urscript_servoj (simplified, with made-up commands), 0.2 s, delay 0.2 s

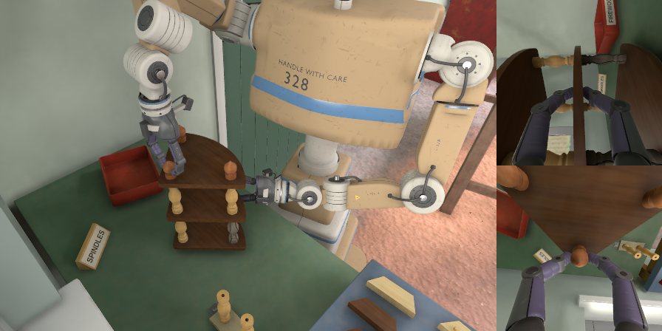R joints 130 18 -128 91 -65 37 82, 429 -225 288, -1 0 -100, 24 97 0, 21, tips 0 -19 145, 0 19 146. L joints 24 7 -85 84 15 4 25, 305 -179 137, 37 -93 1, 1 -1 -100, 6, tips 0 11 145, 0 -11 146. Torso joints 514. Base. Camera 869 202 802, -67 -35 -66, -46 89 0
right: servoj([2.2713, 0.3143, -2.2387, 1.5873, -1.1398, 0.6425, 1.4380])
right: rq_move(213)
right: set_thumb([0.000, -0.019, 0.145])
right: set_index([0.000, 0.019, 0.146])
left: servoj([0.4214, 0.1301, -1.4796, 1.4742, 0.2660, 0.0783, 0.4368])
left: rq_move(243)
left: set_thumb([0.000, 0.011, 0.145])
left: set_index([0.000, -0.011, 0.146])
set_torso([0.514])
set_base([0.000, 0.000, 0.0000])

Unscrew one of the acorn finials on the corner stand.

right: servoj([2.2855, 0.3151, -2.2518, 1.6025, -1.1197, 0.6427, 0.5411])
right: rq_move(243)
right: set_thumb([0.000, 0.003, 0.135])
right: set_index([0.000, -0.014, 0.129])
left: servoj([0.4220, 0.1320, -1.4797, 1.4803, 0.2653, 0.0741, 0.4362])
left: rq_move(255)
left: set_thumb([0.000, -0.011, 0.133])
left: set_index([0.000, 0.021, 0.127])
set_base([0.000, 0.000, 0.0001])
